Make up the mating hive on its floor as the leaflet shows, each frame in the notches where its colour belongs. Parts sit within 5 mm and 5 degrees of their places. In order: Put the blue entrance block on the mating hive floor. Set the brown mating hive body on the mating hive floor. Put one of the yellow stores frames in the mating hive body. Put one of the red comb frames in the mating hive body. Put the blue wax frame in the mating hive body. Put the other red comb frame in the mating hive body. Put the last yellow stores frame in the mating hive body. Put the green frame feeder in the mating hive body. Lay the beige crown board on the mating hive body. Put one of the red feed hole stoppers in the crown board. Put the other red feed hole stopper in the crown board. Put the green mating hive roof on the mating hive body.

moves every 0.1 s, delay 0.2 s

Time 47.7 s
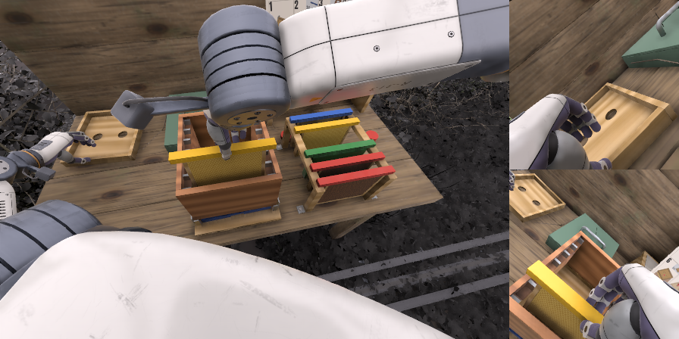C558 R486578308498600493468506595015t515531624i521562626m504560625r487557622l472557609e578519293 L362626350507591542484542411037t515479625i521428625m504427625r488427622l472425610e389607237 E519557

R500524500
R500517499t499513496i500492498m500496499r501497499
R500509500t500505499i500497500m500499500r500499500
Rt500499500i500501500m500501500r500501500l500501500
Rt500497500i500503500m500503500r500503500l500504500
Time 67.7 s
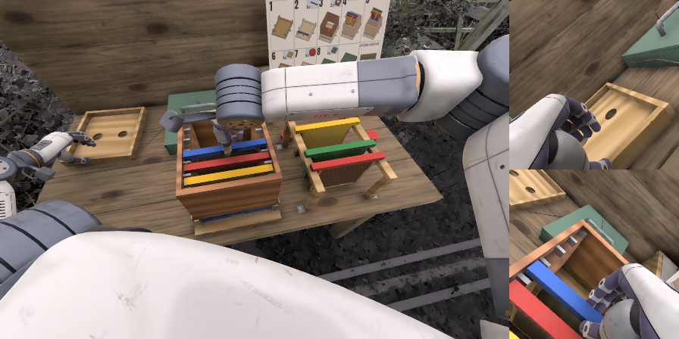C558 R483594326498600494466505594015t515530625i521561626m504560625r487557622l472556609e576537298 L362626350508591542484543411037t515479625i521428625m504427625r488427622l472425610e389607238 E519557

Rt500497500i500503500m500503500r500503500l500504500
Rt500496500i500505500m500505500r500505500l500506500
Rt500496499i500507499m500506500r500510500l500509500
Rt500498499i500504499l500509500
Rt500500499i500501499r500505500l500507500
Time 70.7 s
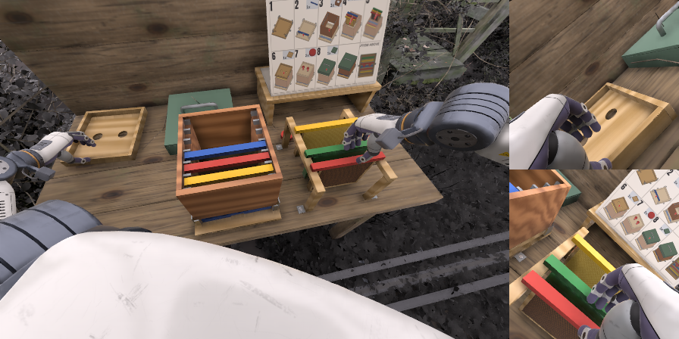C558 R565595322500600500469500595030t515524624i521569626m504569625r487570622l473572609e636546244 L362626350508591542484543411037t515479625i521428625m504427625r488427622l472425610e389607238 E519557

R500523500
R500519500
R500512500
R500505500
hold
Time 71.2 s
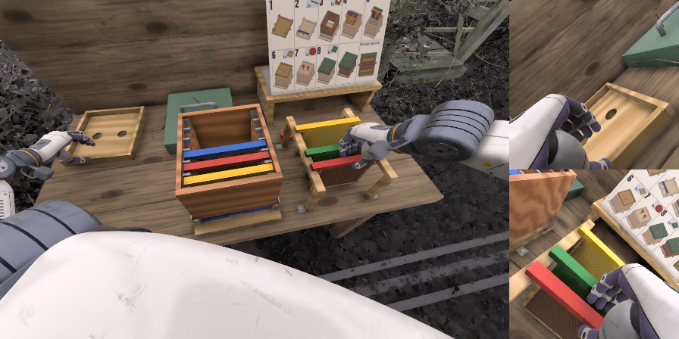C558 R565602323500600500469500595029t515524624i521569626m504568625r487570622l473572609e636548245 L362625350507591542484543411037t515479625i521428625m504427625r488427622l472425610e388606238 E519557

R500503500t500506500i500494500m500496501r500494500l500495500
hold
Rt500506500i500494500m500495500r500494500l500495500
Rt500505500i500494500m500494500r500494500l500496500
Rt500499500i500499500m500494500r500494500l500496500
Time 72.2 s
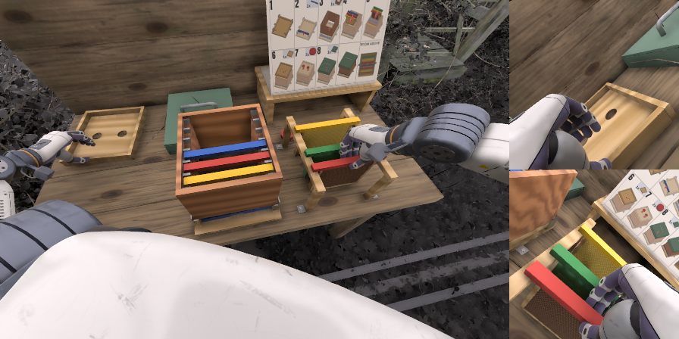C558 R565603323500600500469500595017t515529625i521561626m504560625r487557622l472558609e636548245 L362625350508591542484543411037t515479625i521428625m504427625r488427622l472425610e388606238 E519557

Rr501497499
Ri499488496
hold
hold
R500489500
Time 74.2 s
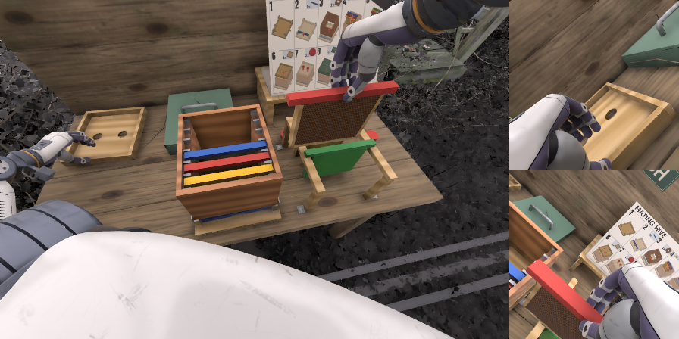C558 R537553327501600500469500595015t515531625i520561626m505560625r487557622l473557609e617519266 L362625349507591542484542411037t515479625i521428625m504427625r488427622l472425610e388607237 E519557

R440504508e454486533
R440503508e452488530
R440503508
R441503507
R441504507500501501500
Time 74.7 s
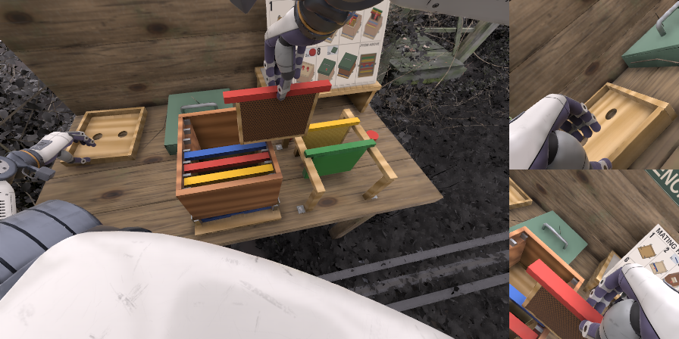C558 R507555331501600500469501595015t515531625i520561626m505560625r487557622l473557609e594512282 L362625349507591542484542411037t515479625i521428625m504427625r488427622l472425610e388607237 E519557

R443504507
R455503506
R468501504
R485500502
hold
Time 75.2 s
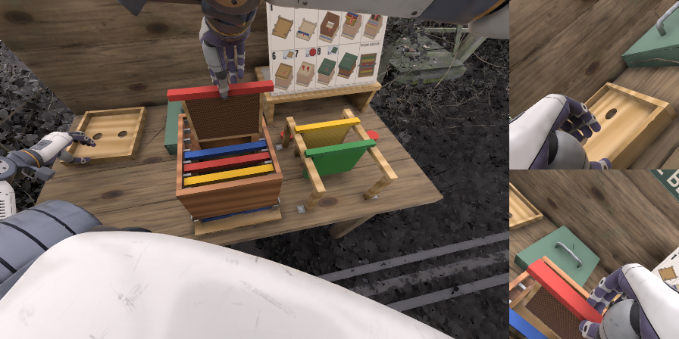C558 R483556334500600499470501595015t515531625i520561626m505560625r487557622l473557609e572511291 L362626349507591542484542411037t515479625i521428625m504427625r488427622l472425610e389607237 E519557

R500499500
hold
hold
hold
R501507501500498500500
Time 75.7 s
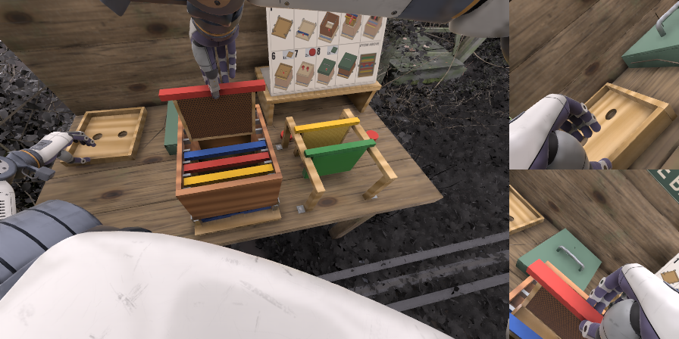C558 R481556335500600500470500595015t515531625i520561626m505560625r487557622l473557609e570511291 L362625349508591542484542411037t515479625i521428625m504427625r488427622l472425610e389607237 E519557

R502517502500496500500
R501532502
R500544501
R500552500
R500553499e502531511
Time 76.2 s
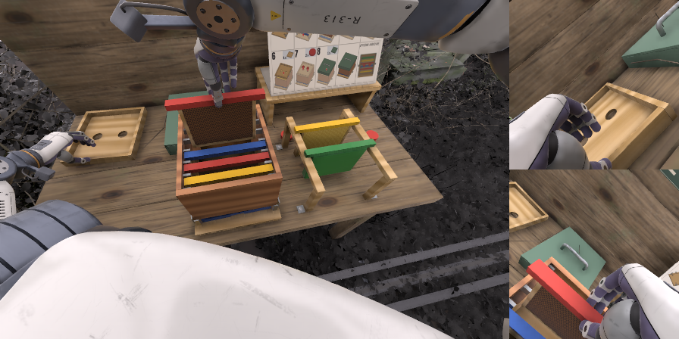C558 R481567335500600500466500594015t515531625i520561626m505560625r487557622l473557609e571516293 L362625349507591542484542411037t515479625i521428625m504427625r488427622l472425610e388607237 E519557

R500548499e502538512
R500540500e501541511
R500530500e502536508
R500521500e501526505
R500515500e500518503
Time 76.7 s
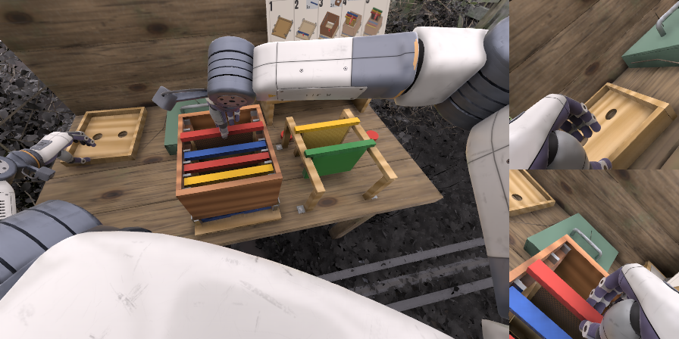C558 R481589335500600499466501594015t515531625i520561626m505560625r487557622l473557609e572534298 L362626349507591542484542411037t515479625i521428625m504427625r488427622l472425610e388607237 E519557

R500513500t499515495i500491497m500497499r500498499e500516502
R500508500t500505499i500497499m500499500r500499500
R500502501t500499500i500501500m500501500r500501500l500501500
R500499502t500497500i500503500m500503500r500503500l500504500
R500499501t500495500i500505500m500505500r500505500l500506500
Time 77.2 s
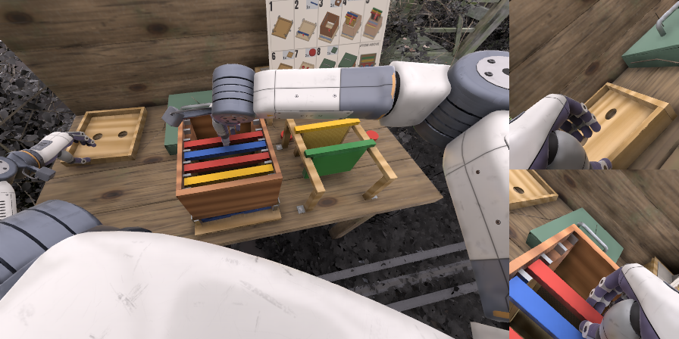C558 R481595335500600500466500594017t515529625i521563626m504561625r487558622l473557609e573540299 L362626349508591542484542411037t515479625i521428625m504427625r488427622l472425610e389607237 E519557

Rm500505500r500510500l500509500
Rt500499500r500507499l500508500
hold
R500495500i500500499l500503500
R500486500
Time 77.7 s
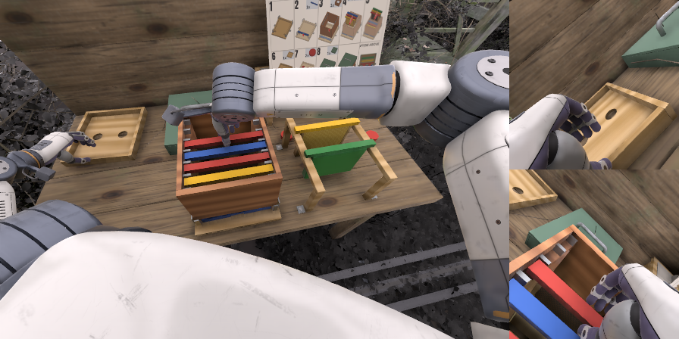C558 R481595336500600500466500594026t515526625i521567626m504566625r487567621l473568609e573540299 L362626349507591542484542411037t515479625i521428625m504427625r488427622l472425610e389607237 E519557

R508477502
R524475507
R540479512t500498499i500502500m500503500r500503500l500503500
R551488515
R556497516500501500500
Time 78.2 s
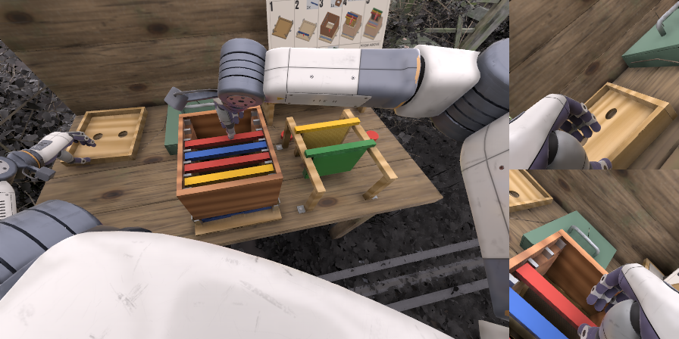C558 R489585338500600500466500594026t515526625i521568625m504567625r487568621l472570609e580535297 L362626350508590542484543411037t515479625i521428625m504427625r488427622l472425610e389607238 E519557

R557502517
R556504517
R556505516
R557505516500501500500
R556504516
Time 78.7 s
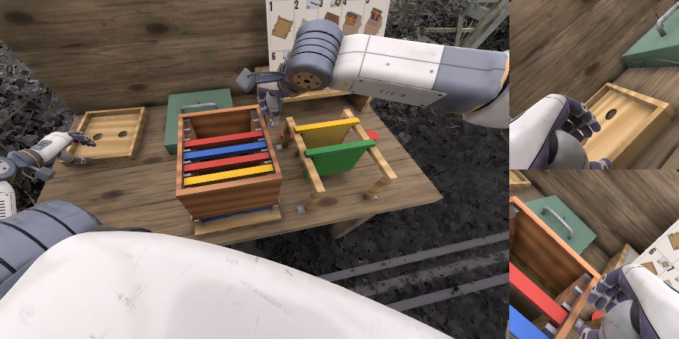C558 R517585346500600500467500594030t515524624i521569625m504569625r487570621l472572609e601538287 L362626350508590542484543411037t515479625i521428625m504427625r488427622l472425610e389607238 E519557

R556504517
R556505517500501499500
R555507517
R554512516
R545515513
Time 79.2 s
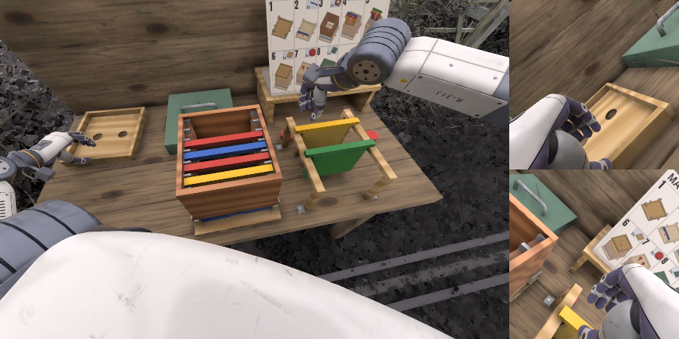C558 R545588354500600500469500595030t515524624i521569625m504569625r487570621l472572609e616542276 L362626350508590542484543411037t515479625i521428625m504427625r488427622l472425610e389607238 E519557

R531518509
R515515504
R506509502
hold
hold
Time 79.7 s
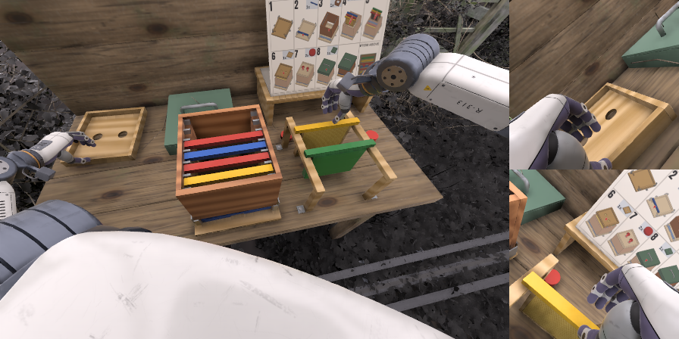C558 R559595357500600500469500595030t515524624i521569625m504569625r487570621l472572609e620546271 L362626349508591542484543411037t515479625i521428625m504427625r488427622l472425610e389607237 E519557

hold
R499510500
R499519500
R499524499
R500519500
R500513500
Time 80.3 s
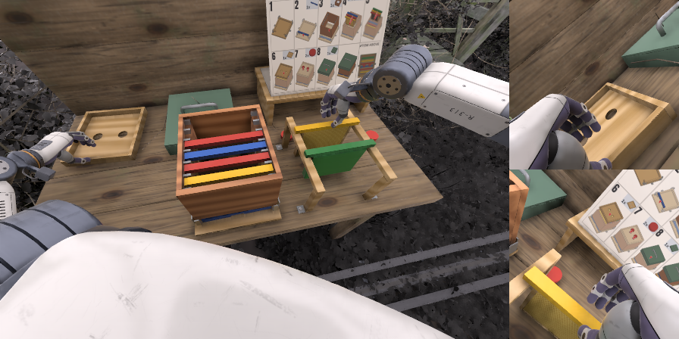C558 R559600357500600500469500595030t515524624i521569625m504569625r487570621l472572609e620549271 L362626349508591542484542411037t515479625i521428625m504427625r488427622l472425610e389607238 E519557

R500505500
hold
Rt500504500i500496500m500495500r500496500l500495500
hold
Ri500496500m500495500r500496500l500495500
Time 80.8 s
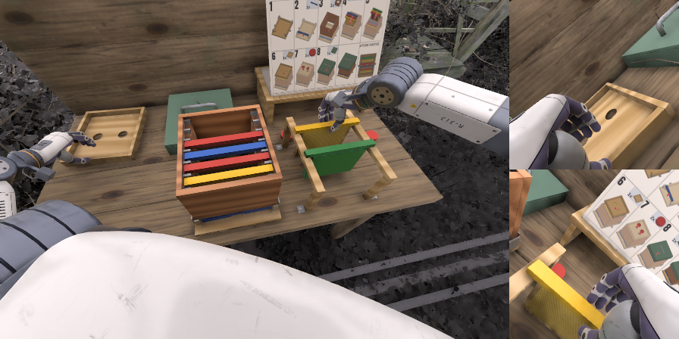C558 R559604357500600500469500595028t515525624i521568625m504568625r487569621l472571609e620551271 L362626350508591542484543411037t515479625i521428625m504427625r488427622l472425610e389607238 E519557

Rt500503500i500496500m500495500r500496500l500495500
Ri500496500m500495500r500496500l500495500
Rt500503500i500501500m500495500r500496500l500496500
Rt500501500m500500499r500496500l500496500
Rt500506499i500497499m500499499r500494500l500496500
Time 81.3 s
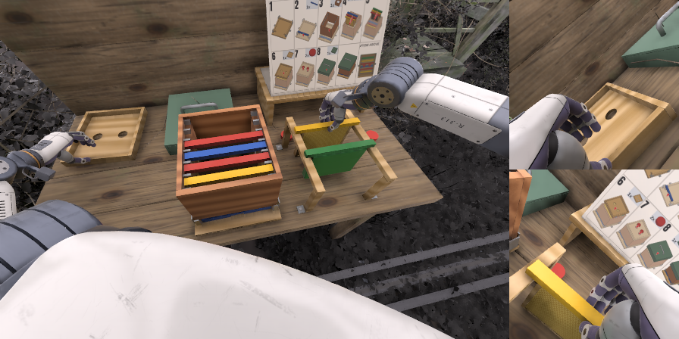C558 R559604357500600500469500595018t515529624i521563625m504561626r487562621l472563609e620551271 L362626349508591542484542411037t515479625i521428625m504427625r488427622l472425610e389607238 E519557

Rt501513496i500492498m500497498
Rt501517494i500490497m500494498
Rt501516495r501497499
Ri499491498m500494498
hold
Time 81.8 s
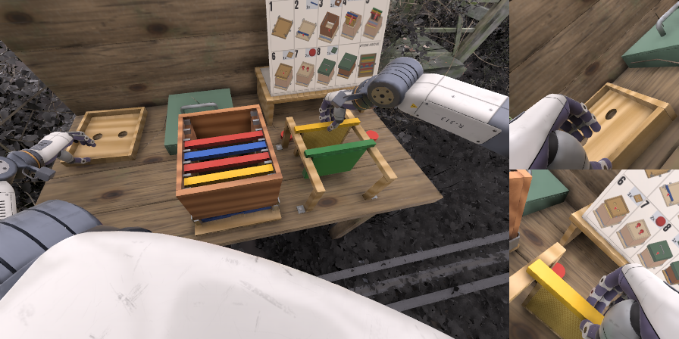C558 R559604357500600500469500595015t516531624i521562625m504560625r487558622l472559609e620551271 L362626349508591542484542411037t515479625i521428625m504427625r488427622l472425610e389607237 E519557

Rt501516495m500495498
Ri500491497
hold
R500495500
R500485500
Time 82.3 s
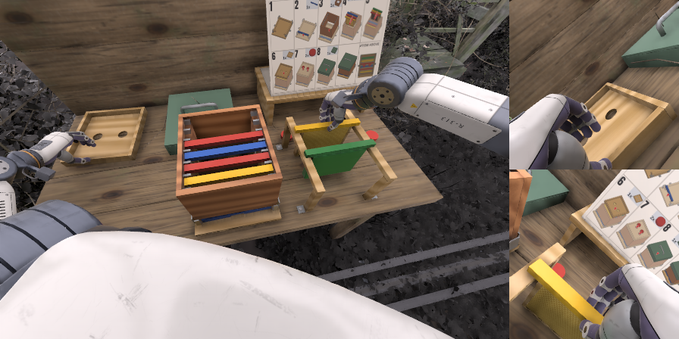C558 R559604357500600500469500595015t516531624i521562625m504560625r488558621l472559609e620551271 L362626349508591542484542411037t515479625i521428625m504427625r488427622l472425610e389607238 E519557

R500469500
R499453500
R499443500
R499439500
R499440500
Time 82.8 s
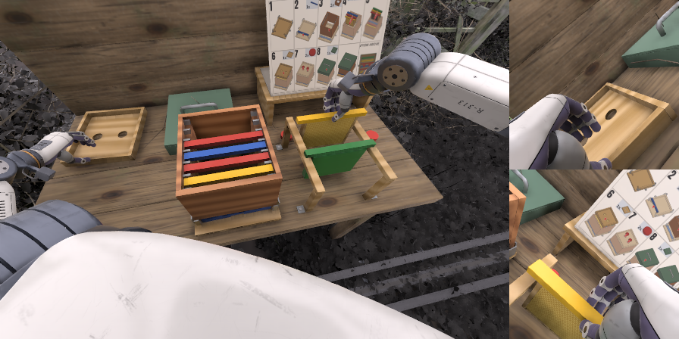C558 R559588357500600500469500595015t516531624i521562625m504560625r488557621l472559609e620544271 L362626349507591542484542411037t515479625i521428625m504427625r488427622l472425610e388607237 E519557

R499440500
R492442498
R480447496e486470506
R465459493
R453472492
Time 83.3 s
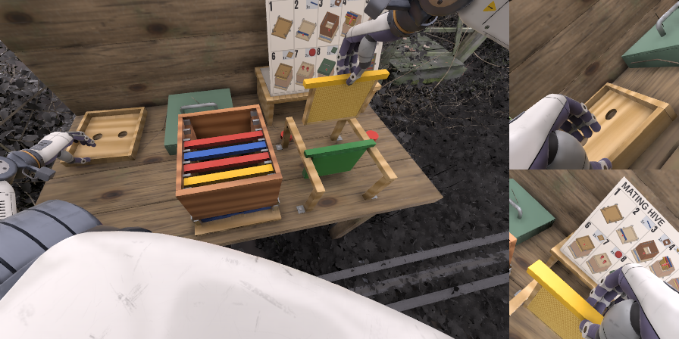C558 R555560357500600500469500595015t516531624i521562625m504560625r488557621l472559609e616530273 L362626349507591542484542411037t515479625i521428625m504427625r488427622l472425610e388607237 E519557

R445485490
R443496490
R442500490
R443503490
R442503489t500516495m500496499
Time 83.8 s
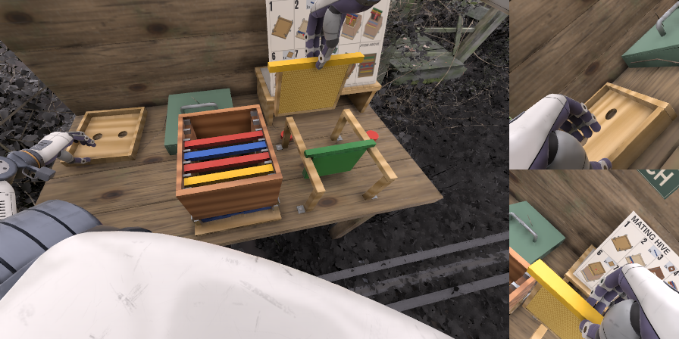C558 R530553353501600500469500595015t516531624i521562625m504560625r488557621l472559609e603522281 L362626349507591542484542411037t515479625i521428625m504427625r488427622l472425610e389607237 E519557

R443503489
R443502489
R443502489500501501500
R443503490
R444503490e454484507
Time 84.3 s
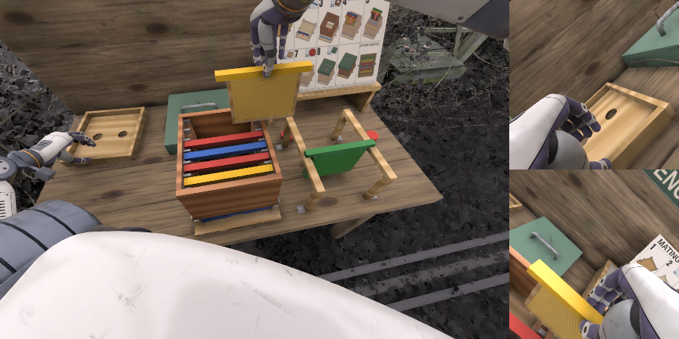C558 R501555348500600500469500595015t516531624i521562625m504560626r488557621l472559609e584518290 L362626349507591542484542411037t515479625i521428625m504427625r488427622l472425610e389607237 E519557

R451502491e457480501
R464501493e468485499
R479500495
R491499498
hold
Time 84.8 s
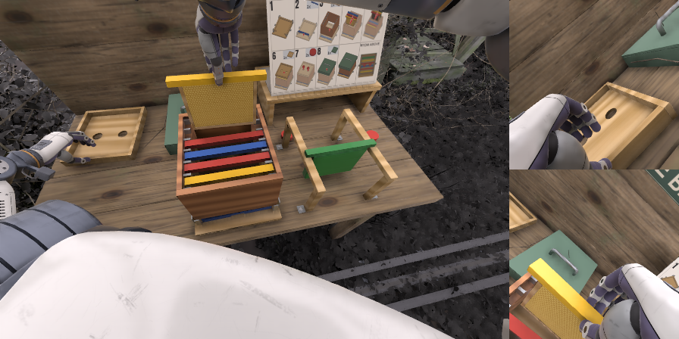C558 R480556344500600500470500595015t516531624i521562625m504560626r488557621l472559609e567512292 L362626350508591542484543411037t515479625i521428625m504427625r488427622l472425610e389607238 E519557

hold
hold
R500506500501498500500
R500515500502496500500t499516495m501496498r500498499
R501530500
